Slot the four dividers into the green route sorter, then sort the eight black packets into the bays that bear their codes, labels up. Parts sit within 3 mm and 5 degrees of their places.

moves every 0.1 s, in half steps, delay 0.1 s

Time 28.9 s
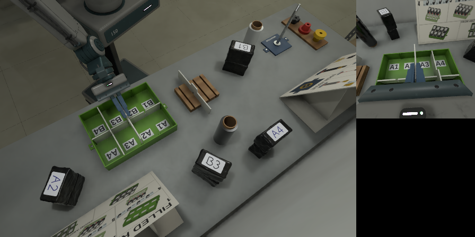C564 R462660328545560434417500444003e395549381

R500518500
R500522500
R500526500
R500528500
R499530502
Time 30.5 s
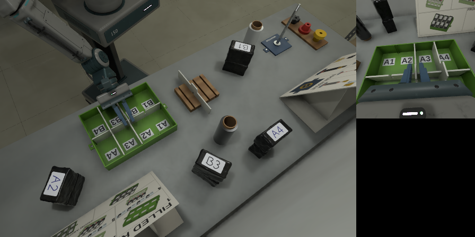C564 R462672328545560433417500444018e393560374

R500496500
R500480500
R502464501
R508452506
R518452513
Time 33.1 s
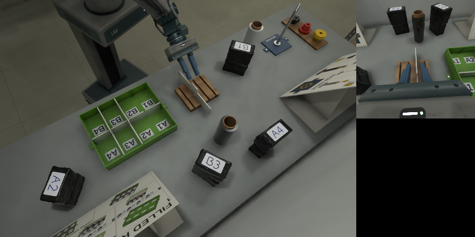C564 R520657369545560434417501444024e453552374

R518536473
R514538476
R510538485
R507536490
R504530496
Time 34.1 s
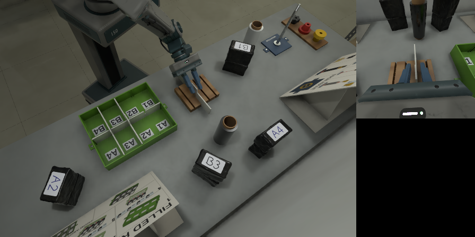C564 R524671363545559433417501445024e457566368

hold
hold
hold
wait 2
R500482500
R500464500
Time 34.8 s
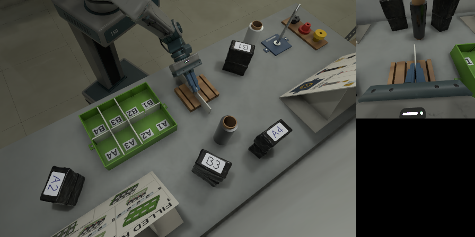C564 R524670363545559433417501445003e457565369

R495450497
R487450494
R465458480
R440470468
R421478453
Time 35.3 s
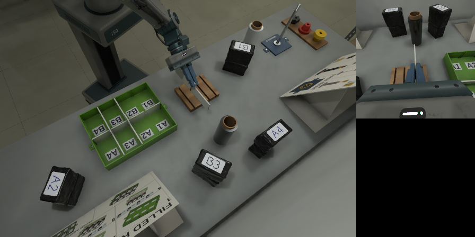C564 R519659360545559433417500444003e451555372

R412484447
R410486443502500501500
R408486442
R407486444
R406488451
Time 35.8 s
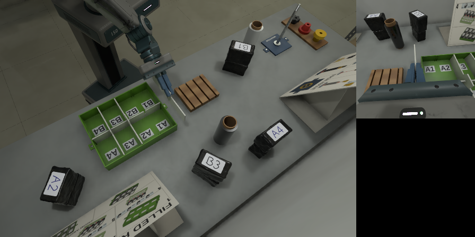C564 R493655345545559433417500444003e422545376

R409492459
R418500468
R447516480
R478530491
R496524498
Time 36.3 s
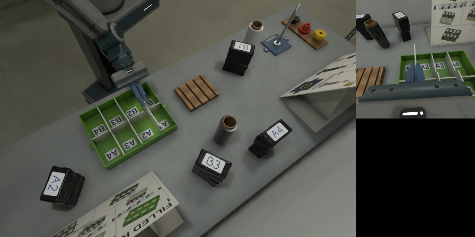C564 R477657338545559433417500444003e407546378

hold
hold
R500500500
R500502500
R500508500
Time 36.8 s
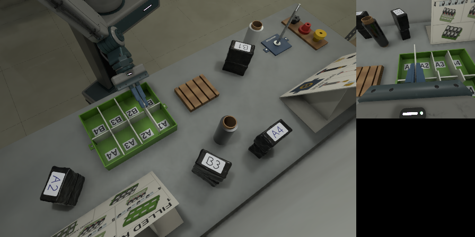C564 R477658338545559433417500444003e406547377

R499512502
R500516500
R500518500
R500520500
R500522500
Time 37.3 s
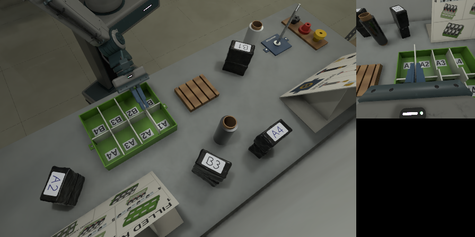C564 R477662338545559433417500444003e406552374

R499526502
R501528503
R502530501
R500530500
R500524500
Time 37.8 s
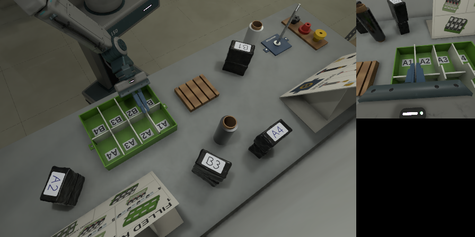C564 R477669338545559433417500444003e406558371

R500516500
hold
R499504502
hold
hold
R500500500500500500500
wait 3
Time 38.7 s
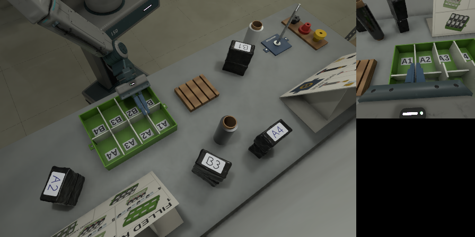C564 R477672337545559433417500445003e405562369

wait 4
R500500500500500500515
hold
hold
hold
R500496500
R500482500502500501500
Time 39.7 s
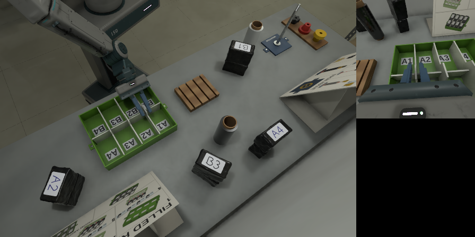C564 R477671337545559433417500444018e405562369

R498464499
R494452495
R485450486500504500500
R467456463498512499500
R448464443498522499540
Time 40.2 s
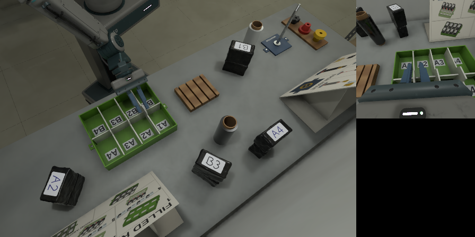C564 R473661334542559431415500447018e404550376

R433472428498526499540
R428474421498528499540
R426474420498528499526
R425474422498528499500e500478518
R425472422497528501500e506480514
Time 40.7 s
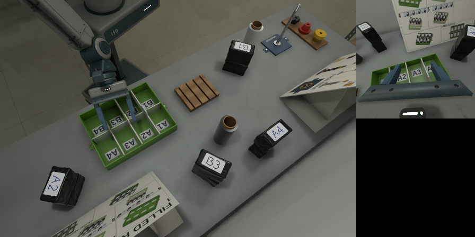C564 R455654314525558422405501470080e400545382

R425472422497528501500
R425474422500530500500
R424472424498530499500
R427472423497528501500
R426474425497528501500
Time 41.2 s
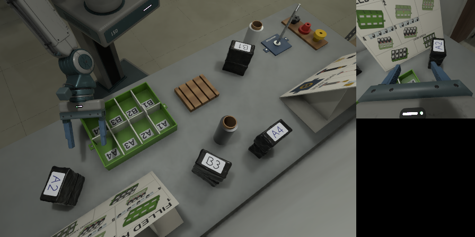C564 R437647296507557418400501492080e401542383

R429474428499526502500
R438476437500524500500
R453482452498518499500
R467488468498514499500
R483494485
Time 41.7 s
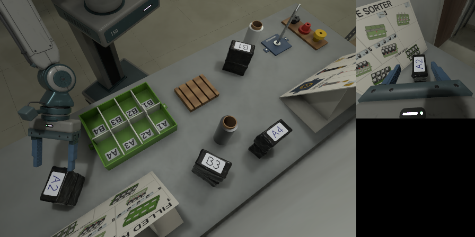C564 R421641279489556418401501514080e405543381

R496498496499502502500
hold
hold
R497512487
R496524473
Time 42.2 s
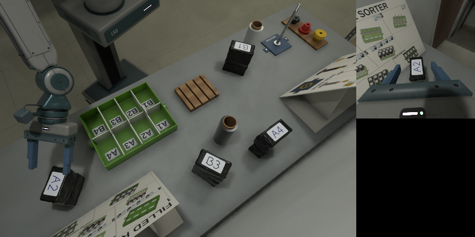C564 R420642278488556418401500515080e406544380

R493536465
R494540468499500502500
R496540478
R498536486
R499530493
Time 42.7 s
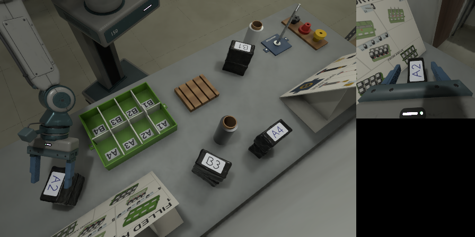C564 R419651271488556418401500515080e405552374

R499524497
R500514500
hold
hold
R500500500500500500461
hold
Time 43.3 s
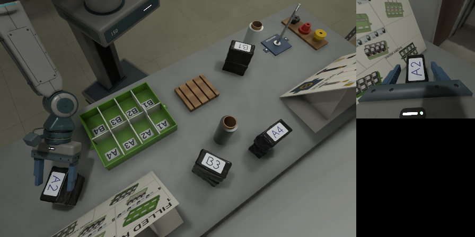C564 R419655270488555418401500515080e404557372

hold
hold
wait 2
R502482501
R506466505500498500500
R523460521500492500500
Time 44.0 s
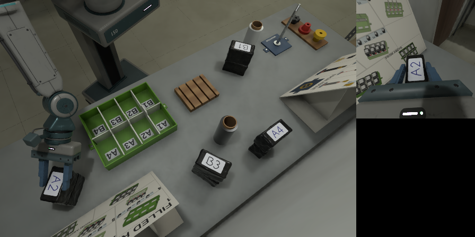C564 R419653270488555418401500515053e405554373

R541470539500484500500
R562482556500476500500
R578492568500472500500
R585498576501470498500e490478520
R587498577501468498500
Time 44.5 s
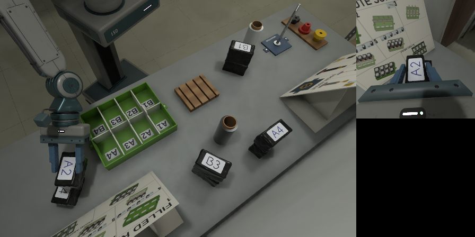C564 R433648283503556417400500497053e402547379

R585498576500468500500
R585498576500468500500
R587498577500468500500
R586498579501468498500
R586498579501468498500
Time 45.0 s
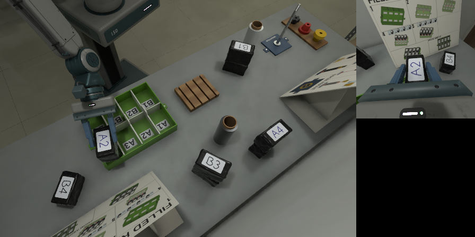C564 R453647302523556420404499471053e401544382

R584498578500468500500
R579504574500470500500e511500496
R570510565500474500500e510508489
R544522542501482498500e505520482
R518530518e500528478
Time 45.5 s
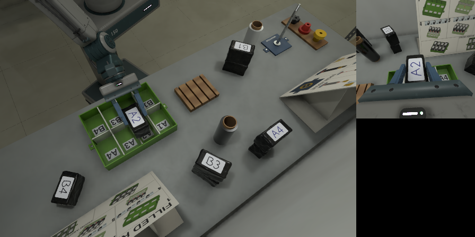C564 R474648321544556429415499447053e402544382

R503524504e499524484
R500510500e501510494
Re500502500
hold
R498502499
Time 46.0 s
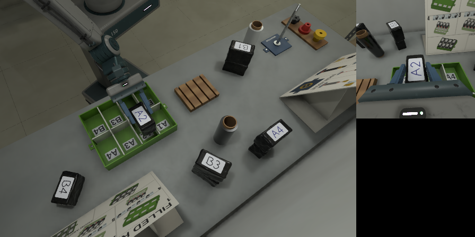C564 R476653323547556431417500444053e402547379

R498514499497500501500
R496532500
R497548501
R499554502
R499552502
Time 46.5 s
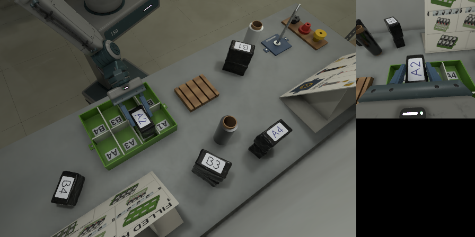C564 R475659323546555431417499444053e401553375

R500546500
R500534500
R499524502
R499514502
R500508500
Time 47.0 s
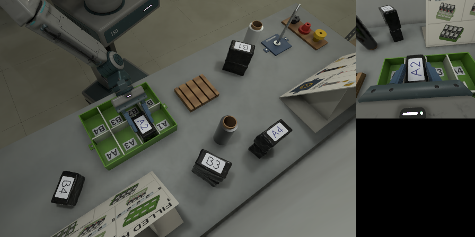C564 R475669323546555431417499444053e400564369

R500504500
hold
hold
R500500500
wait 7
R500500500500500500510
R500500500500500500508
hold
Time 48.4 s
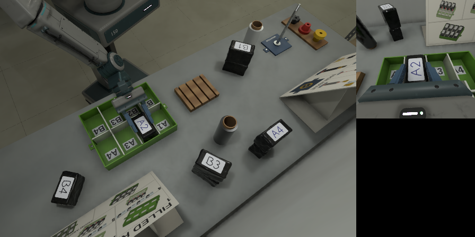C564 R475670323546555431417499444062e400565369

hold
hold
R500496500
R500488500
R500480500
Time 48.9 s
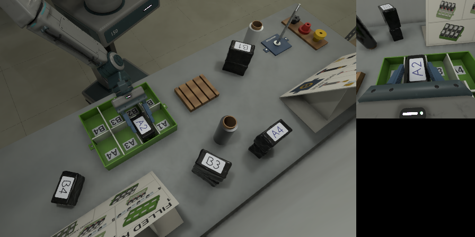C564 R475669323546555431417499444061e400564370

R500472500
R496462496501502498500
R485454486500504500500
R463464470500514500500
R443478453500524500519
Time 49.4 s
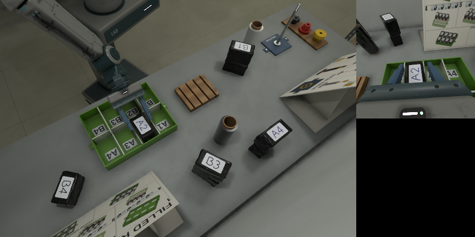C564 R472660320543555429415500448061e399555375

R426492438500530500500
R418496432500532500500
R414496430500532500500e496496504
R414496430500534500500e501496503
R413496429500534500500e502498501
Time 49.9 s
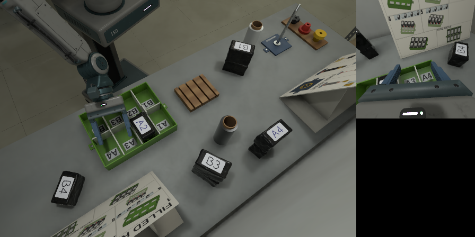C564 R451658303522555420403500474080e397553377

R413496432500534500500e505502498
R412494431499534502500
R415496433499534502500
R420496437500532500500
R427498445500528500500
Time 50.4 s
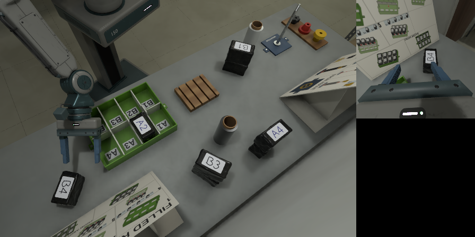C564 R431657287500555417400500501080e398554376

R443496458500522500500
R463498472499514502500
R484498487
R495500497500502500500
hold
